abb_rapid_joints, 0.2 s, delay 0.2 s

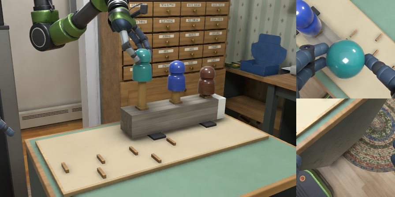R joints -11 4 91 48 -98 39, 516 -6 83, 39 43 -82, 80 -60 7, 126, tips 0 -75 146, 12 74 147, -12 74 147. L joints 31 -2 128 35 -90 99, 493 412 254, 39 33 -86, 64 -77 0, 49, tips 0 33 145, 12 -32 147, -12 -33 147. Torso joints 770. Base. Camera 1310 -27 433, -83 47 -32, 49 87 2
T_ROB_R: MoveAbsJ [-10.6,4.2,90.5,48.1,-97.5,38.6], vmax, fine, tool0;
T_ROB_R: g_MoveTo 126.1;
T_ROB_R: Set_thumb [0.0,-74.8,145.6];
T_ROB_R: Set_index [11.5,73.6,146.7];
T_ROB_R: Set_middle [-11.5,73.6,146.7];
T_ROB_L: MoveAbsJ [31.3,-1.7,127.9,35.0,-89.9,98.9], vmax, fine, tool0;
T_ROB_L: g_MoveTo 49.0;
T_ROB_L: Set_thumb [0.0,33.4,145.4];
T_ROB_L: Set_index [11.5,-32.1,146.6];
T_ROB_L: Set_middle [-11.5,-33.3,146.5];
Set_torso [769.9];
Set_base [0.0,0.0,0.0];

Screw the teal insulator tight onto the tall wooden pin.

T_ROB_R: MoveAbsJ [-10.7,4.3,90.3,48.1,-97.5,38.6], vmax, fine, tool0;
T_ROB_L: MoveAbsJ [9.8,5.0,120.1,-24.2,-81.8,163.3], vmax, fine, tool0;
T_ROB_L: g_MoveTo 31.5;
T_ROB_L: Set_thumb [0.0,26.2,143.5];
T_ROB_L: Set_index [11.5,-26.5,145.7];
T_ROB_L: Set_middle [-11.5,-27.7,145.6];
Set_base [0.0,-0.2,0.0];
